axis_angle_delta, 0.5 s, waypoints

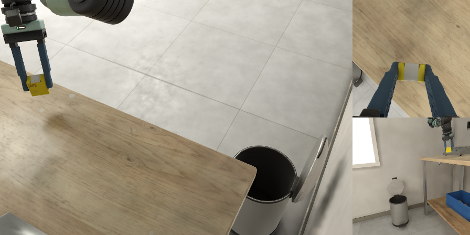R 40 -223 959, 32 -38 -87, -79 -61 -2, 40. Camera 611 -604 1558, -32 56 -77, 88 47 -1

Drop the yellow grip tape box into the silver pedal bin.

position: 13.6 6.2 0.5; rotation: 0.34 -0.12 0.93 31.4; gripper: 3.8
